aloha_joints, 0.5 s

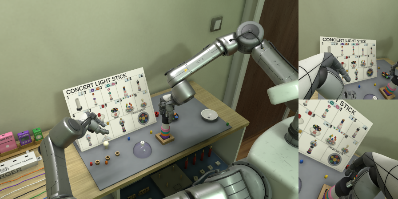R joints 115 33 -108 97 -103 67 -72, 606 1 154, 0 -1 -100, 96 -27 0, 49, tips 13 18 134, 25 84 135, 7 84 136, -11 43 71. L joints 36 81 -32 91 -55 50 -172, 608 323 246, -11 -70 -71, -99 16 0, 13, tips 15 -30 134, 16 -71 135, 7 -47 80, -11 -43 71. Torso joints 645. Base. Camera -137 686 986, 64 -50 -59, -60 -80 3
[0.625, 1.416, -0.554, 1.592, -0.959, 0.875, -2.998, 0.13, 0.015, -0.030, 0.134, 0.016, -0.071, 0.135, 0.007, -0.047, 0.080, -0.011, -0.043, 0.071, 1.999, 0.570, -1.878, 1.694, -1.805, 1.170, -1.255, 0.48, 0.013, 0.018, 0.134, 0.025, 0.084, 0.135, 0.007, 0.084, 0.136, -0.011, 0.043, 0.071, 0.645, 0.000, 0.000, 0.000]

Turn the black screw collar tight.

[0.620, 1.415, -0.552, 1.590, -0.957, 0.875, -3.003, 0.12, 0.015, -0.030, 0.134, 0.016, -0.071, 0.135, 0.007, -0.047, 0.080, -0.011, -0.043, 0.071, 1.926, 0.782, -1.905, 1.749, -1.761, 0.591, -2.179, 0.48, 0.013, 0.018, 0.134, 0.025, 0.084, 0.135, 0.007, 0.083, 0.136, -0.011, 0.044, 0.071, 0.646, 0.000, 0.000, 0.000]
